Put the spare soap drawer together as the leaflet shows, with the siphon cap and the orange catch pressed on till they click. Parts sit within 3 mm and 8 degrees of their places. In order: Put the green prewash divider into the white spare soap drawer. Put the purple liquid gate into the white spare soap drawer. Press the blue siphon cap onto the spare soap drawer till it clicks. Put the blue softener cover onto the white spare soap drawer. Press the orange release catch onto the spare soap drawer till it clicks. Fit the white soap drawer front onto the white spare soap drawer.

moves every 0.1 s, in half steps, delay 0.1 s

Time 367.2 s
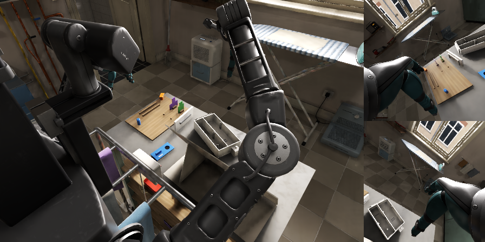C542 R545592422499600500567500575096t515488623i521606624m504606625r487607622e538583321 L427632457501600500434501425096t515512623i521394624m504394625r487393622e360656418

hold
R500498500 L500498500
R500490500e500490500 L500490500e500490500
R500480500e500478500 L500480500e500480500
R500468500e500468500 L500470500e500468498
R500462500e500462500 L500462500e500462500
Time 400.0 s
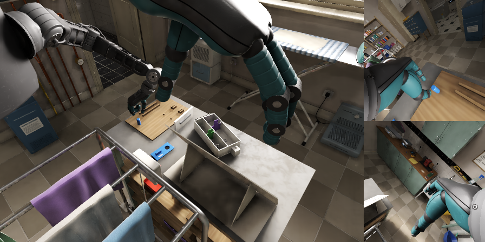C542 R507533297500600501593500464096t515488623i521606624m504606625r487607622e410523268 L436676461497600498594503533017t515475624i515431625m507457574r490460566e387592493

hold
L500504500
hold
hold
L500508500
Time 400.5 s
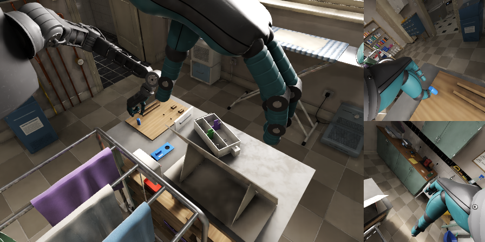C542 R507532297500600501593500463096t515488623i521606624m504606625r487607622e410523268 L436678462497600498595503532017t515475624i515431625m507457574r490460566e388592493

L500514500
L500524500
L500530500
L498534500
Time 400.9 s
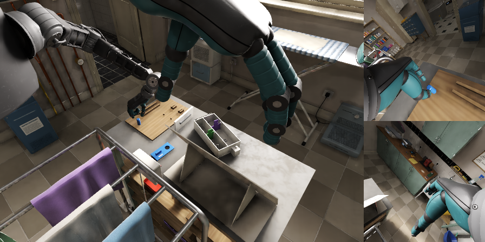C542 R507532297500600501593500464096t515488623i521606624m504606625r487607622e410523268 L436682462497600498595504532017t515475624i515431625m507457574r490460566e389594492

L500530500
L500522500
L500512500
L500506500
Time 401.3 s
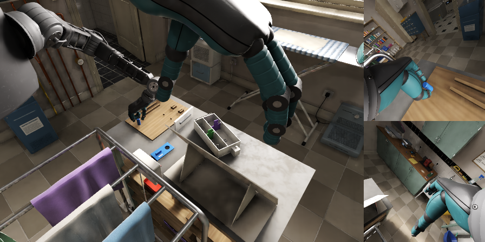C542 R507532297500600501593500463096t515488623i521606624m504606625r487607622e410523268 L435687461497600498595504532017t515475624i515431625m507457574r490460566e390596491

hold
L500500500
hold
Lt500496500i500504500
hold
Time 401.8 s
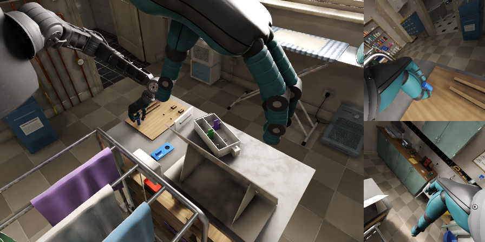C542 R507532297500600501593500464096t515488623i521606624m504606625r487607622e410523268 L435688461497600498595503532015t515474624i515431625m507457574r490460566e390596491

Lt500496500i500504500
Lt500496500i500504500
Lt500496500i501504500
Li501504500
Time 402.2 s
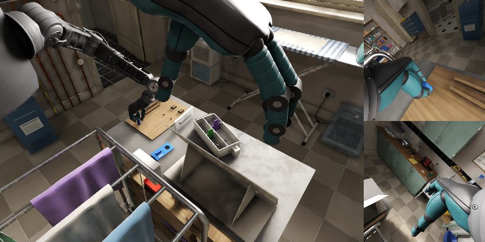C542 R507532297500600501593500464096t515488623i521606624m504606625r487607622e410523268 L435688461497600498595504532007t515469624i515437625m507456574r490460566e390596491

Lt500496500i501504500
Lt500496500i500504500
Lt500497499i500503499
L500494500t500490496i501510496m500500498r500499498
L500484500t502483493i503517493m500500497r500500497
